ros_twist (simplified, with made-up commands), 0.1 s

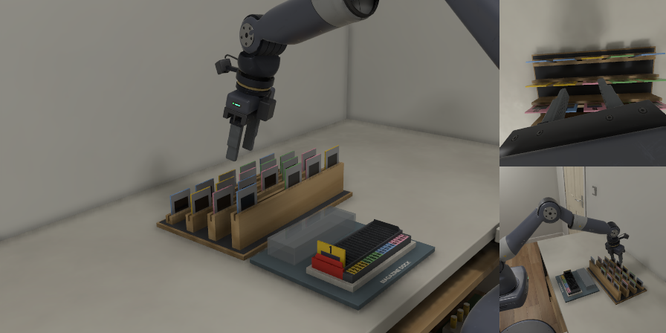R 723 19 132, 25 8 -96, 41 -91 3, 55. Base. Camera -107 641 458, 75 -58 -33, -62 -78 -3

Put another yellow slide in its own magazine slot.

twist: {linear: {x: 0.127, y: -0.036, z: -0.061}, angular: {x: 0.09, y: -0.06, z: -0.55}}
gripper: {position: 0.056}
cmd_vel: {linear: {x: 0.000, y: 0.000}, angular: {z: 0.00}}
